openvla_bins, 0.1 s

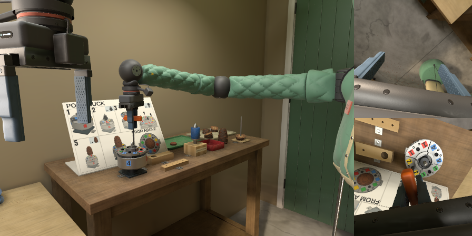R -172 30 929, 1 99 15, -33 15 -93, 15. L -169 6 331, 1 99 16, 30 -15 94, 110. Base. Camera 350, -1 -99 -16

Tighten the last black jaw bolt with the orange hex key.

128 128 128 128 169 135 14 128 128 128 128 128 128 255 128 128 128
